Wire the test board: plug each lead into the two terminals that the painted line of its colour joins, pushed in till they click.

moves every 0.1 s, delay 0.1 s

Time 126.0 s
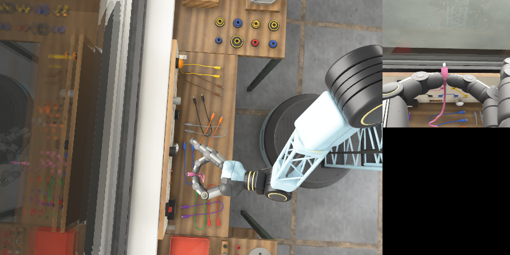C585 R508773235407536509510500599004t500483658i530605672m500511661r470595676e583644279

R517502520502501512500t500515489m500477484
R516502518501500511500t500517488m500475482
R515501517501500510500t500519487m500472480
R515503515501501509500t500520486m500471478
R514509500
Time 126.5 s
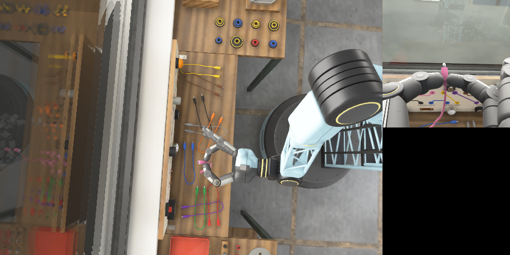C585 R517773245402518510510500599004t500484659i530605672m500511661r470594677e578653280

R513518483500501501500
R510524466500501497500
R507527457500502493500t500517488i500502499m500475482r500499500
R505527454499502491500t500513491i500499500m500480487r500496502
R504528454499502490500t500511492m500484490
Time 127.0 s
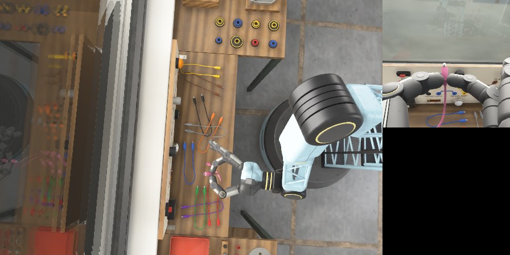C585 R522784231403521512512500599004t500484659i530606672m500511661r470593677e572665272

R498531457499502488500t500513491i500501500m500481488r500498500
R491534460500501485500t500514490i500497501m500478486r500501499
R482535468500502483500t500516488i500496502m500476483r500503498
R475535476501503482500t500518487m500473481
R470535483501503481500t500519486i500496502m500471478e495513505
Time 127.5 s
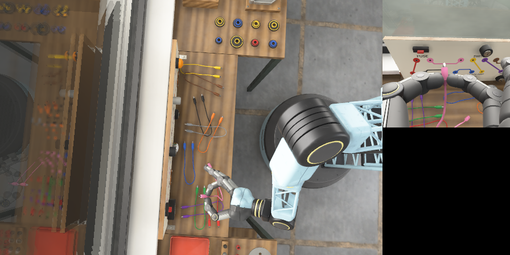C585 R518802211412544517517496599004t500484659i530601674m500511661r470592677e569674261

R467534487501502480500
R466532490501503480500r500501500
R466531491500504481500i500498501
R468527492500503485500
R469521495500502489500
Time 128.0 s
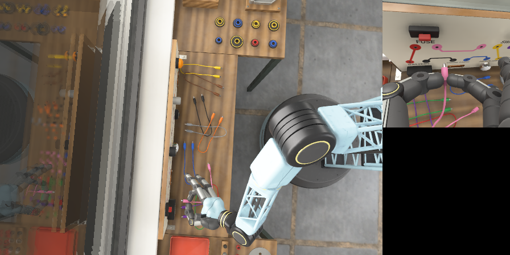C585 R503819205430568523521488597004t500484659i530598675m500511661r470594676e567683261

R474512498500501494500
R479505500499500497500
R489502500
R496500501t500517488i500498501m500475482r500498501
Rt500513491i500496502m500480487r500494502
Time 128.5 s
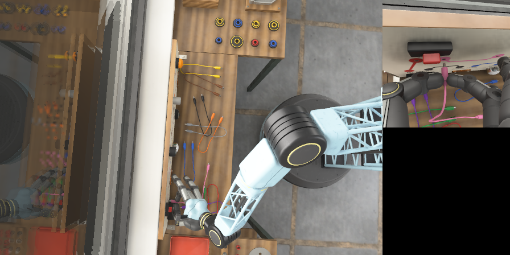C585 R490826203439575524521486597004t500484659i530597676m500511661r470594676e565691260

Rt500510493m500485491
Ri500498500r500499501
Ri500500499r500502499
R498500500r500504499
R494500501500500501500
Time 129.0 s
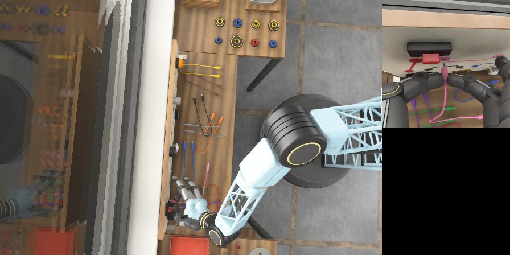C585 R490826203439575524521486597004t500484658i530594677m500511661r470591678e565691260

R492500501
R494498501501500501500
R497498500501499503500
R499499500501498508500t500511492m500482489r500501499
R501500501502497511500t500511493i500499501m500483489r500499500
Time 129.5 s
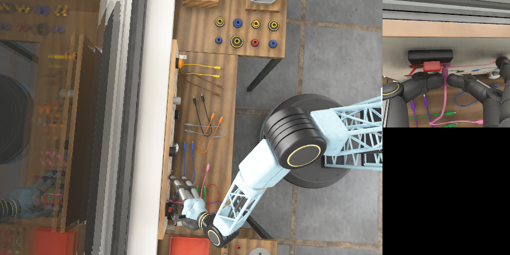C585 R488825203436573524521486597004t500484658i530594676m500511662r470594677e565691259

R501500501503496513500t500509494m500485491e500506492
R501501500503496514500r500500499
R501502501503496514500m500485490r500501500
R501502501503496514500i500500499
R501501501502497515500
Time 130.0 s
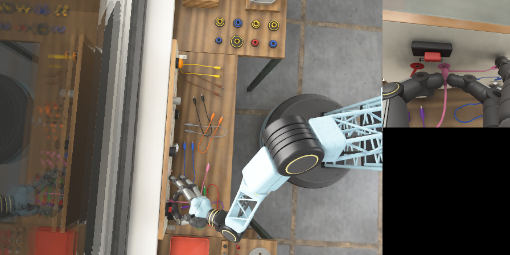C585 R488825204419554522517486597004t500484658i530594677m500511662r470594676e565695255

R500501500502497515500
R500502500502496514500t500510494i500501500m500483489
R500502501502496514500t500512493i500501500m500480487
R500501501502496515500t500514491m500478485r500500499
R500502501503497515500t500515490m500475482
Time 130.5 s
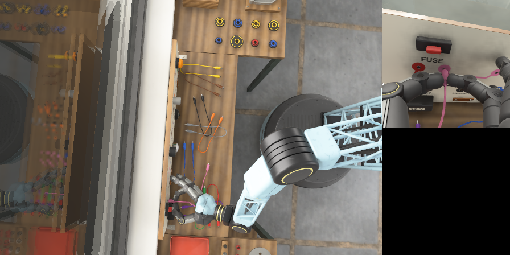C585 R488825204407531518514487598004t500484658i530594676m500511661r470594677e565703248

R500502501502497515500t500517489m500472480
R500502501502497515500t500519487m500470477r500501500
R499501501502496515500t500517489m500472480
R499501500502497513500t500519487m500470477
R499501501501497512500
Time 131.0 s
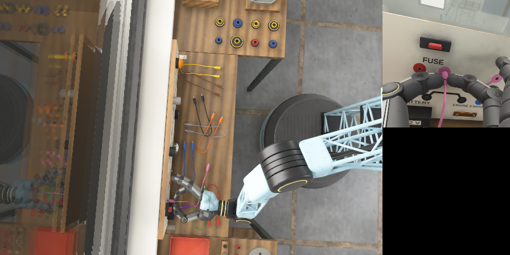C585 R488825204401505512511486598004t500484658i530594676m500511661r470595676e566715242

R499500501501498509500
R498501501
hold
hold
R495500501
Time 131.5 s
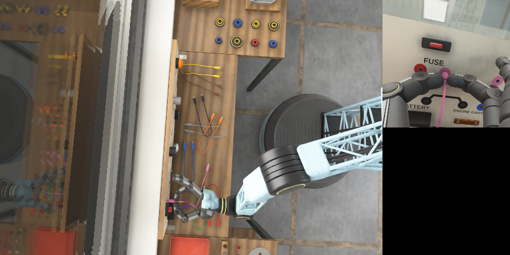C585 R489826204401495510510486599004t500484658i530594676m500511661r470595676e567722239

R492500502
R490499502
R490499503
R490499503
hold
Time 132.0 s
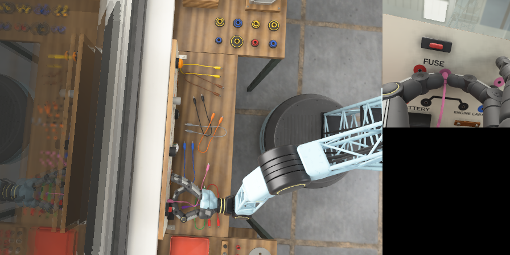C585 R487826204401495509510486599004t500484658i530594676m500511661r470595676e567722239

hold
hold
R497500501t500517489m500472480
R500499500t500508495m500486492
R501499500t500499500m500499500
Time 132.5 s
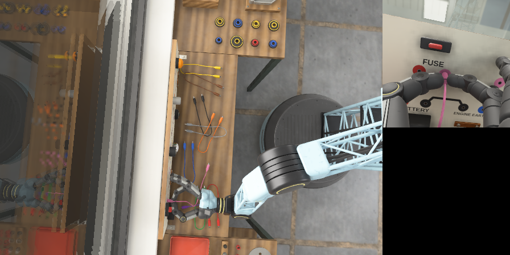C585 R487826204401495509510486599004t500484658i530594676m500511661r470595676e567722239

R502499500t500500499
R506498500499500498500t500499500m500501500
R510497499499501494500
R510496499499502489500t500498500m500503500
R508495499498502485500t500495500i500514493m500507499r500513493
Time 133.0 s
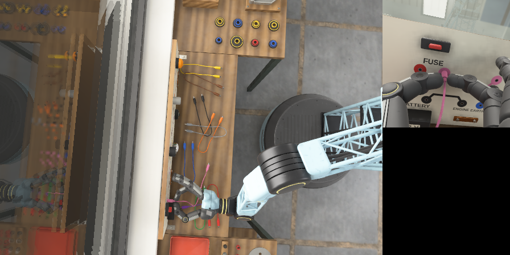C585 R490825203401501510510487599005t500483658i530594676m500511661r470595676e567719240

R507496500498502483500t500492500i500520489m500510499r500519489
R508495500498502482500t500492500i500520488m500509499r500520488
R508495499498503482500t500495500i500516489r500517488
R507495499498503482500t500498500i500512491r500512491
R507495499498502482500i500508493r500508493
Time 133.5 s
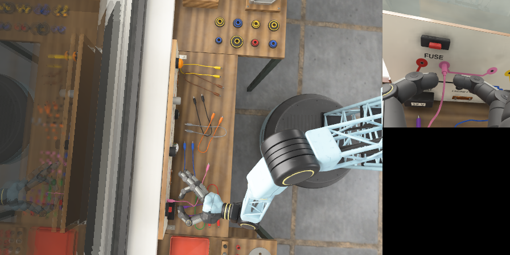C585 R494823203405528514511487599023t500475658i530616664m500521660r470616664e566702247

R507495499498502482500i500504496r500505496
R506496499498502485500i500502498
R504497499499501489500t500501500
R502498499500500493500
R501499501500500497500
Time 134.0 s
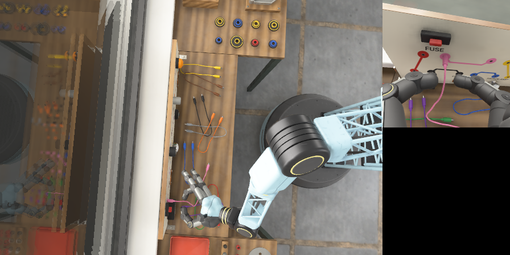C585 R497822202417554516510487599024t500475658i530624657m500522660r470625657e566689254

hold
hold
hold
R500500500
R508502502500503500500
R523504505500507500500
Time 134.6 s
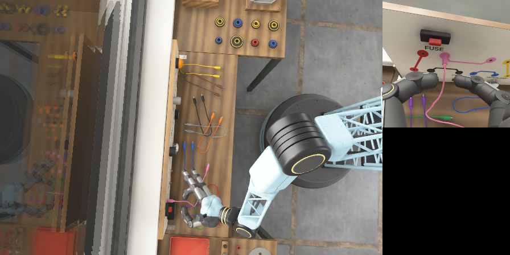C585 R497822203418555516511487599024t500475658i530624657m500522660r470625657e566688255

R534506508500512499500
R537508512500516499500
R532509515500519499500
R524509516500520499500
R515508516500520499500
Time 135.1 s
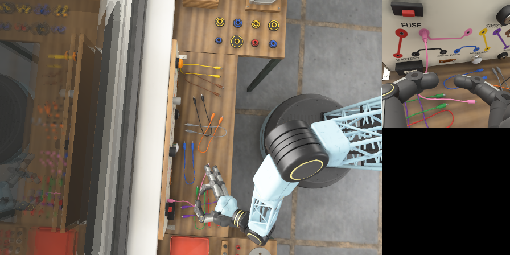C585 R514826209425556536535487593024t500475658i530624657m500522660r470625657e566692251

R509508517500519499500
R505508517500519499500
R503507517499520499500
R503508517499520499500
R502507517500519499500
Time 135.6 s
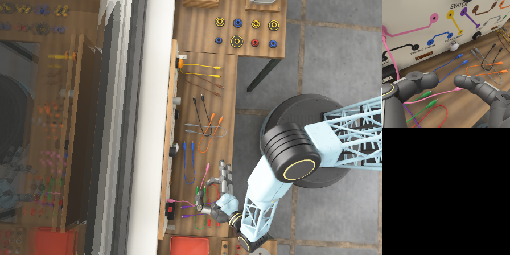C585 R518830217441558556562488577024t500476658i530624657m500522660r470625657e565700251

R502507516500519499500
R502507516499519500500
R502507517499519500500
R502507517499518499500e498517509
R502507517499518499500e497518511
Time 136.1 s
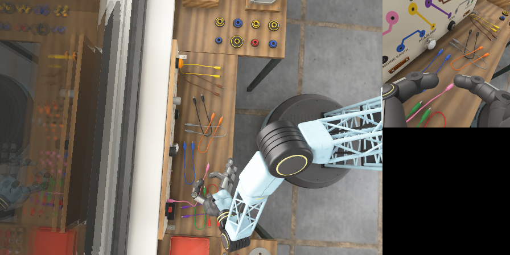C585 R520834227467560573587488549024t500475658i530624657m500522660r470625657e564708253

R503508517499519500500
R502508517499519500500
R504512517499519500500
R503513517499518500500
R505517517499518500500
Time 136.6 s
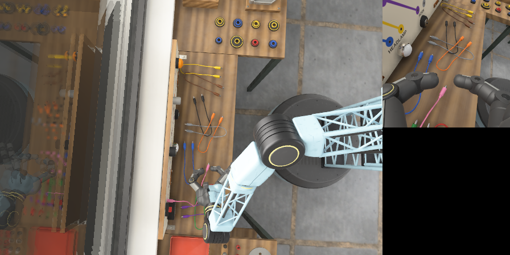C585 R522839236494561579598488516024t500475658i530624657m500522660r470625657e563718258

R506525512499517500500
R506533504499513500500
R504535496500508500500
R502530490
R500520490
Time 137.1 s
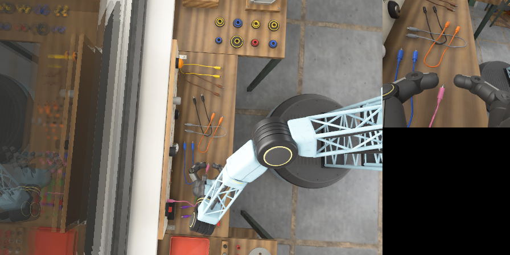C585 R525854239513562577599488493024t500475658i530624657m500522660r470625657e565733258

R500509495
hold
hold
hold
R499506496499503500500
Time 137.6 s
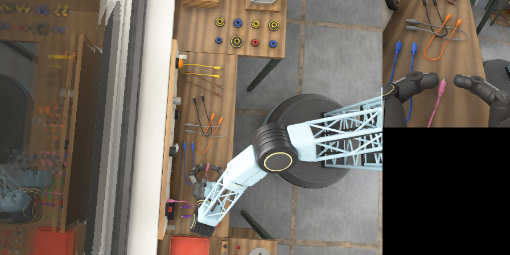C585 R525857237513562577599488493024t500475658i530624657m500522660r470625657e566738254

R499513494499506500500
R499516493499507500500
R499514494500507501500
R499508496
hold
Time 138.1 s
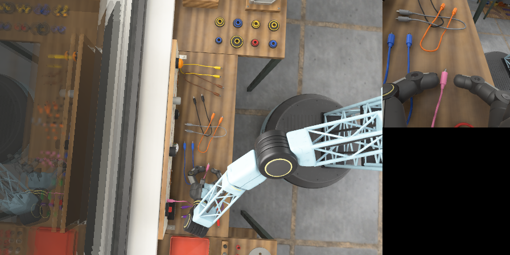C585 R524864234520563575598489483024t500475658i530624657m500522660r470625657e569746250

R500500500
hold
hold
R500503501
R500507501
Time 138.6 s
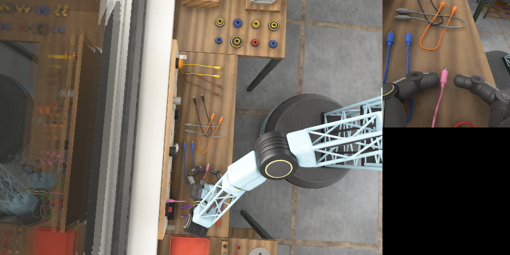C585 R524864234520563575598489483024t500475658i530624657m500522660r470625657e569747249

R500509501
R500507500
R500504500
R501503500
Rt500499501
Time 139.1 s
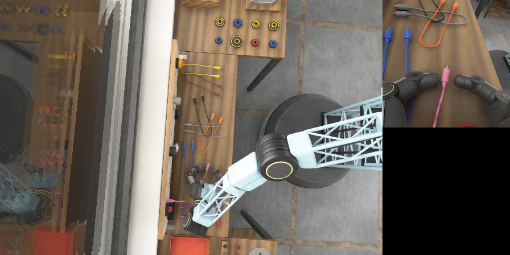C585 R524867234520563575598489483023t500476657i530624657m500522660r470625657e570750248

Rt500500501m500498500
Rt500504501m500495500
hold
Rm500495500
Rt500503500m500495500
Rt500503500m500495500
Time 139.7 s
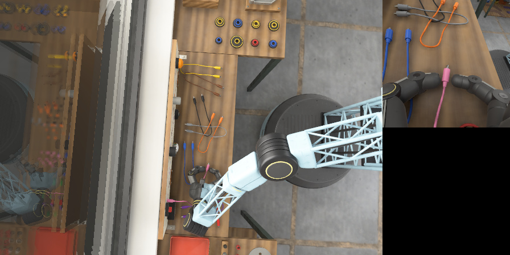C585 R524867234520563575598490483016t500479657i530624657m500518660r470625657e570750248

Rt500503500m500495500
Rt500504501m500495500
Rm500495500
Rt500504501m500495500
Rt500502499m500494497
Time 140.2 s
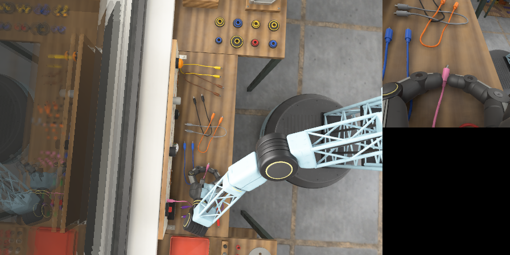C585 R524867234520563575598489483006t500482658i530624657m500511661r470625657e570750248

Rt500509494i500494505m500484489r500496503
Rt500515490i500493506m500474480r500493506
Rt500517489i500492506m500471478r500492507
R501501500500500499500t500519489i500492506m500470477r500492506
R501494501i500492506
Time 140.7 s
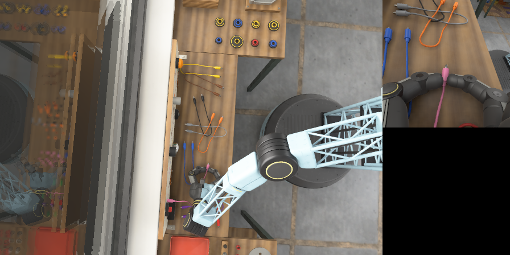C585 R524867234520563575598489483004t500483657i530618662m500511661r470622659e570750248

R500486501i500492505r500492506
R499481501i500492505m500469476r500492506
R500482500t500515491i500492505m500473480r500492505
R501489500t500512493i500492505m500477484r500492505
R500496500500500500500t500508495i500492505m500482488r500492505
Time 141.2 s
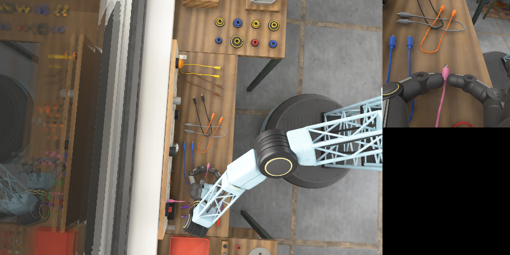C585 R524861234520563575598488483004t500484658i530606670m500511662r470611668e568744251

Ri500491504m500483489r500492505
R500500500i500493503r500492505
R500499500500499500500r500492504
R498495500500495501500
R495491500499490503500
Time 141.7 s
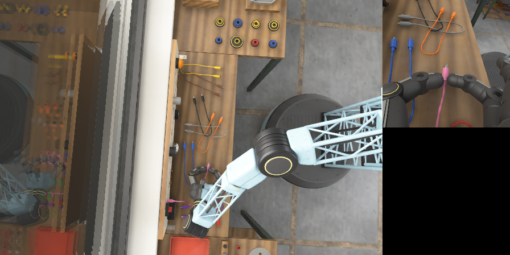C585 R524859234520563575598488484004t500484658i530595676m500511662r470599675e568743251

R493488500499485504500r500497501
R491486501499483504500
R490485500498482504500
R490485500498482505500t500509495m500481487e494472512
R491485500498482505500t500508495m500483488
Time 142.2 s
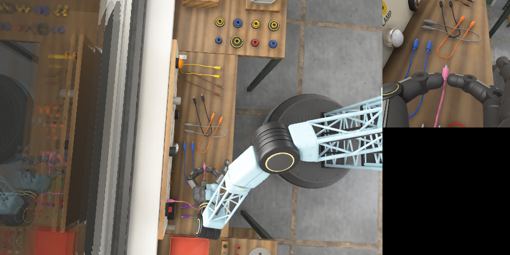C585 R520853234496565576599495510004t500484658i530595676m500511662r470594677e565729255

R491486501498482504500
R490485501497482504500t500509495m500481487
R491485501497482503500t500508496m500483489
R491485500497482503500
R491485500496482503500t500509495m500482487
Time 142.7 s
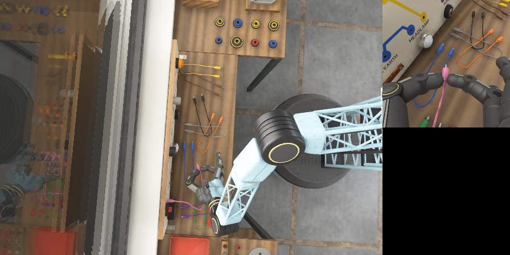C585 R514846234466567567590504542004t500483658i530595676m500511662r470594677e563714261

R491486500496482503500m500482488
R490485501496482503500m500482487
R490486501496482503500t500508495m500483488
R491485501495482503500t500510494m500480486
R491486501495482502500i500498501m500481487r500499500
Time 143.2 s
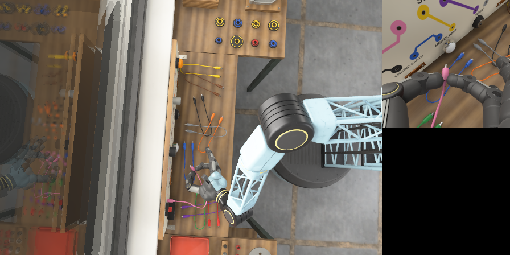C585 R508838234443568547571512569004t500483658i530595676m500511661r470594677e563700270

R491485501495482502500i500499501m500480486
R491486501495481501500t500509495m500482487
R491486501495481501500t500511494m500479485r500501500
R490485501495482501500t500513492m500476482
R489485501495482501500t500515491i500500499m500474480
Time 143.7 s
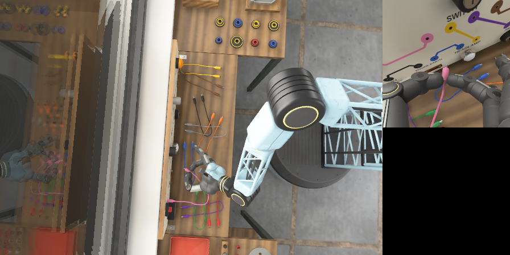C585 R503831233430569519544520588004t500483658i530594677m500511661r470593677e565687283

R486488501495484500500t500516490m500471477
R483491501496486500500t500518489m500469475
R480496501497491500500
R480500501
R486501501t500517489m500471476
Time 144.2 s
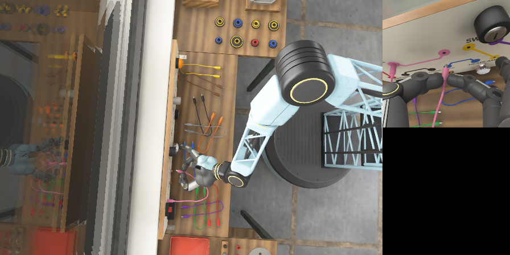C585 R495825233428569496520527594004t500483658i530594676m500511661r470594677e568682295

Rt500514492i500497502m500475481r500497501
Rt500510494i500494503m500480485r500494502
R501500501500499501500t500508495i500496502m500483488r500496501
R500500500i500500501r500501500
R500500500500500500500i500503499r500503499
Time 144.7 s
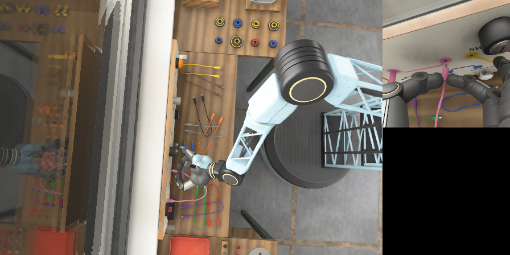C585 R492826233427569495519527594004t500483658i530590678m500511661r470590678e568682296

hold
hold
Rt500508496i500502499r500502499
R497500500
R493500500
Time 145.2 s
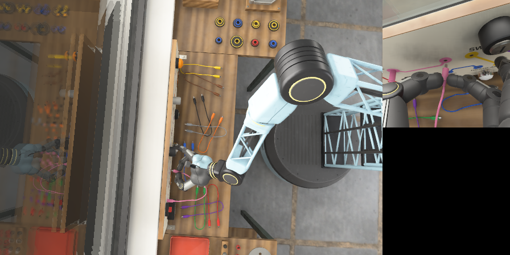C585 R492826233428569495519527594004t500483658i530593677m500510661r470593677e568682296

R492500500501500501500
R495499501
R498498501502501503500
R499499501503501508500
R500501500504501511500t500509495
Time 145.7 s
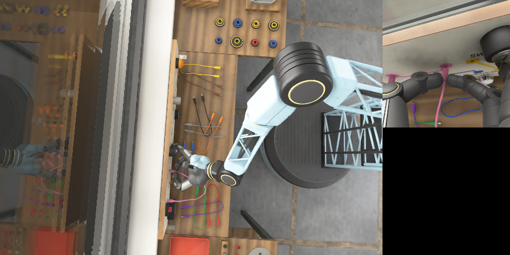C585 R489825234425566497519526595004t500483659i530594677m500510660r470594676e567683295

R500502500505501513500t500510494m500483489
R501501500506501514500t500512493m500480487
R501501500506501515500t500514491m500478484
R501502500506501515500t500516490m500475482
R500502501505501514500t500517488m500473479
